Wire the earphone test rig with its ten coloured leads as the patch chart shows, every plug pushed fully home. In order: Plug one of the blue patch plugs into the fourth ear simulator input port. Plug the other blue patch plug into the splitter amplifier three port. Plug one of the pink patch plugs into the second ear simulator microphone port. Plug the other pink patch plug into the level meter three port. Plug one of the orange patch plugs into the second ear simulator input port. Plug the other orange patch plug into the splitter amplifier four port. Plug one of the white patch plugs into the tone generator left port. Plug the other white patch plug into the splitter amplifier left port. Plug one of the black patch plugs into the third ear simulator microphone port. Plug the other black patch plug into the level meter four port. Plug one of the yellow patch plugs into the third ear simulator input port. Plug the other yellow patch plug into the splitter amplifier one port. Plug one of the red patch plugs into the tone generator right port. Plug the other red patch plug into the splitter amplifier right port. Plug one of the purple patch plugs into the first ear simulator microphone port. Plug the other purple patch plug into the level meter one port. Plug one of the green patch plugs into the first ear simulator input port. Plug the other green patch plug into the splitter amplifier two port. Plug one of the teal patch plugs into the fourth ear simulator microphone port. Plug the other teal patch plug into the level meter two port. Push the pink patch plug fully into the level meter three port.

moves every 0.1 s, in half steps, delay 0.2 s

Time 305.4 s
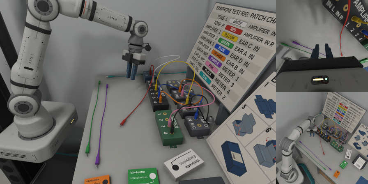C532 R488601436480595477576500435020e416516416

R494496456477476517500
R496496456474476515500
R498496456474476513500
R500496455474474513500
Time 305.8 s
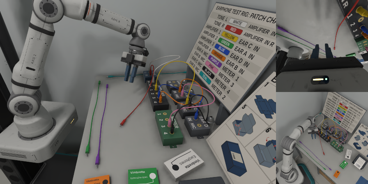C532 R486600426475587457586500449020e419517417

R501494453474476511500
R502494455473476509500
R500496459475478509500
R500496469481484506500
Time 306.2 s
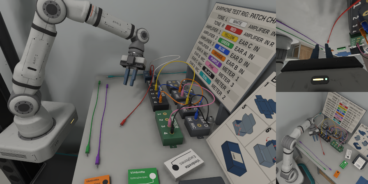C532 R486599416477574437594500466020e421518419

R502498479486490503500
R500498490492494501500
hold
hold
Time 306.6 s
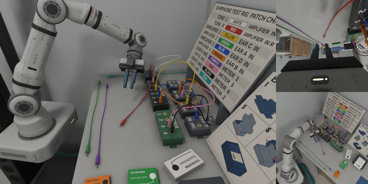C532 R487599410483564425597500477020e421519420

R500500500
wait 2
R499510482500504500500
R499522464500510500500
R500536445500514500500
R498542433500516500500
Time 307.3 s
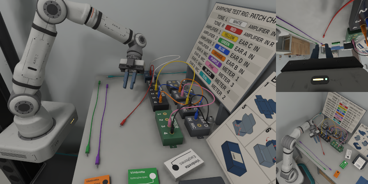C532 R486599409482564425597500476020e421519419

R496546427500518500500
R497546427500516500500
R490546435500510500500
R483542444500506500500
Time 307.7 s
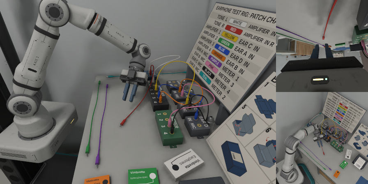C532 R486608395473564428594500465020e426521414

R484536458
R488532470
R492526481
R494520489
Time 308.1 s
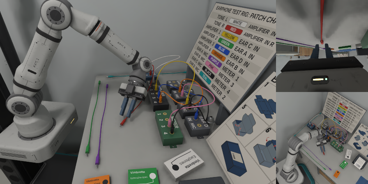C532 R484617383469564430591500459020e430522410

R497510496
R498506498500500500480
hold
hold
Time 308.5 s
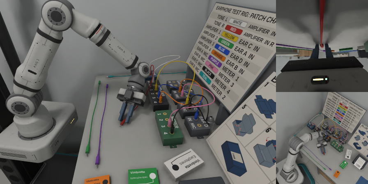C532 R483621380469564430591500460021e431523409

hold
hold
hold
hold
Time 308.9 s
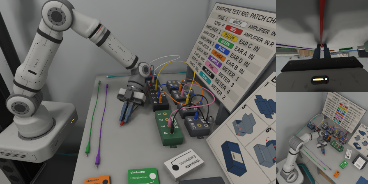C532 R483621380469564429591499459010e431523409

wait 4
R501486504506502499500
R504464509513504495500
R505446515521508490500
R506444521526510487500
R506452529530510484500
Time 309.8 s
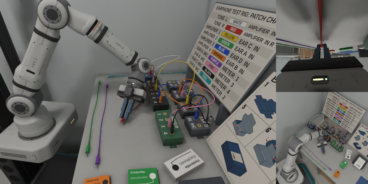C532 R483614382469571436590500457010e425519407

R504462542531512482500
R502472553531512482500
R502478557531512482500
R505482558531512480500
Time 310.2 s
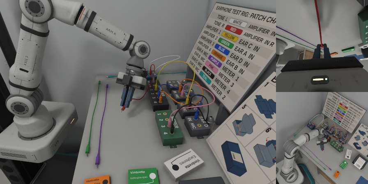C532 R484606391475586456586499449010e416514405

R507482560531512480500
R511484559531512480500
R517484556530512478500
R522484553530512478500
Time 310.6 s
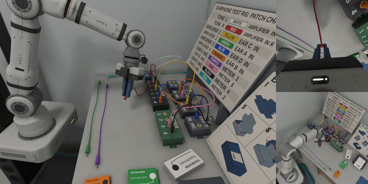C532 R486602404485597479581500441010e408511404

R526484552528512478500
R532486549528512476500
R534486549528512474500
R538486548526512475500
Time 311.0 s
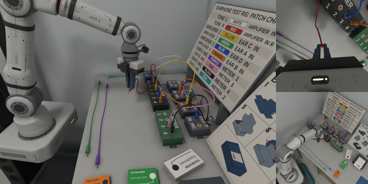C532 R490599414499600498576500435010e404510403

R539488548526510475500
R541488547526510475500
R541486545525512473500
R543486547525512473500
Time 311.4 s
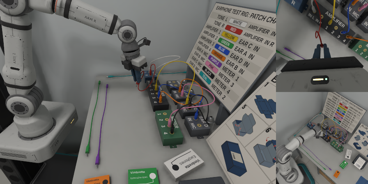C532 R499596424518597517570500429010e401509403

R543490545525512473500
R541498543523510471500
R538506540520510474500
R534522530514508479500
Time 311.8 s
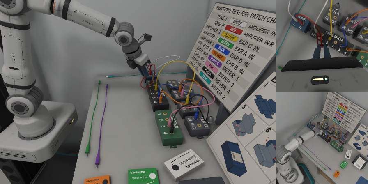C532 R508594434538587532563500422010e399509403

R531538525510504486500
R526540520505502493500
R521532516
R512516510
